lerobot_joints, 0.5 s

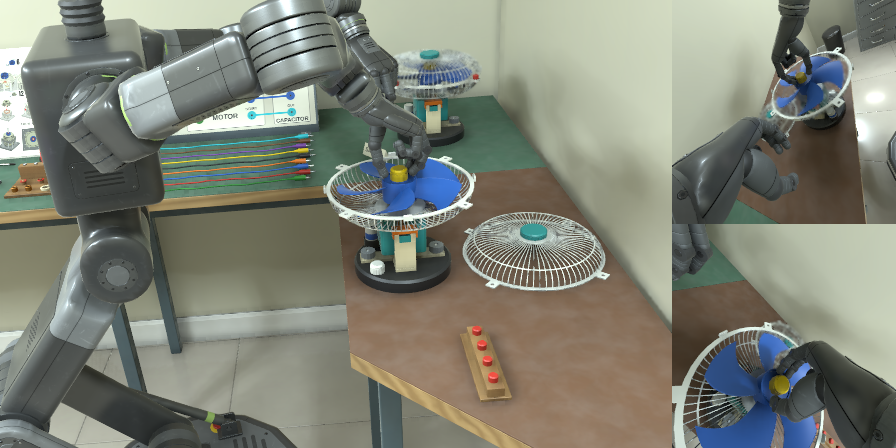R joints 122 39 -123 121 -114 62 -92, 462 -140 198, -1 0 -100, 100 1 -1, 33, tips 15 23 125, 24 70 126, 6 71 125, -10 40 66, -21 39 60. L joints 75 38 -57 97 88 -77 -14, 489 94 228, 0 0 -100, -37 93 0, 37, tips 15 -21 124, 24 -72 125, 6 -73 125, -10 -40 66, -21 -39 60. Torso joints 314. Camera 110 -1194 688, 19 86 -47, 96 -26 -7
{"right_j1.pos": 122.4, "right_j2.pos": 39.5, "right_j3.pos": -122.7, "right_j4.pos": 120.6, "right_j5.pos": -114.4, "right_j6.pos": 61.7, "right_j7.pos": -92.1, "right_grip.pos": 34, "right_thumb_x.pos": 14.9, "right_thumb_y.pos": 22.6, "right_thumb_z.pos": 124.6, "right_index_x.pos": 24.1, "right_index_y.pos": 70.4, "right_index_z.pos": 125.6, "right_middle_x.pos": 6.4, "right_middle_y.pos": 70.7, "right_middle_z.pos": 125.4, "right_ring_x.pos": -9.9, "right_ring_y.pos": 40.0, "right_ring_z.pos": 66.1, "right_little_x.pos": -21.0, "right_little_y.pos": 38.9, "right_little_z.pos": 59.6, "left_j1.pos": 74.9, "left_j2.pos": 37.5, "left_j3.pos": -57.4, "left_j4.pos": 96.9, "left_j5.pos": 87.7, "left_j6.pos": -77.1, "left_j7.pos": -13.9, "left_grip.pos": 38, "left_thumb_x.pos": 14.9, "left_thumb_y.pos": -20.6, "left_thumb_z.pos": 123.9, "left_index_x.pos": 23.6, "left_index_y.pos": -72.1, "left_index_z.pos": 125.3, "left_middle_x.pos": 6.0, "left_middle_y.pos": -72.6, "left_middle_z.pos": 124.9, "left_ring_x.pos": -9.7, "left_ring_y.pos": -40.0, "left_ring_z.pos": 65.8, "left_little_x.pos": -21.4, "left_little_y.pos": -38.8, "left_little_z.pos": 59.8, "t1.pos": 314.1}

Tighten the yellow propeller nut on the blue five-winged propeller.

{"right_j1.pos": 121.8, "right_j2.pos": 48.1, "right_j3.pos": -124.5, "right_j4.pos": 114.3, "right_j5.pos": -91.9, "right_j6.pos": 37.8, "right_j7.pos": -154.1, "right_grip.pos": 35, "right_thumb_x.pos": 15.0, "right_thumb_y.pos": 22.7, "right_thumb_z.pos": 124.6, "right_index_x.pos": 24.1, "right_index_y.pos": 70.4, "right_index_z.pos": 125.6, "right_middle_x.pos": 6.3, "right_middle_y.pos": 70.8, "right_middle_z.pos": 125.4, "right_ring_x.pos": -10.0, "right_ring_y.pos": 40.0, "right_ring_z.pos": 66.3, "right_little_x.pos": -20.7, "right_little_y.pos": 39.0, "right_little_z.pos": 59.7, "left_j1.pos": 74.9, "left_j2.pos": 37.5, "left_j3.pos": -57.4, "left_j4.pos": 96.9, "left_j5.pos": 87.7, "left_j6.pos": -77.1, "left_j7.pos": -14.0, "left_grip.pos": 38, "left_thumb_x.pos": 14.7, "left_thumb_y.pos": -20.2, "left_thumb_z.pos": 124.0, "left_index_x.pos": 23.4, "left_index_y.pos": -71.4, "left_index_z.pos": 125.1, "left_middle_x.pos": 6.0, "left_middle_y.pos": -72.6, "left_middle_z.pos": 124.9, "left_ring_x.pos": -9.8, "left_ring_y.pos": -40.0, "left_ring_z.pos": 65.7, "left_little_x.pos": -21.2, "left_little_y.pos": -38.7, "left_little_z.pos": 59.9, "t1.pos": 314.9}
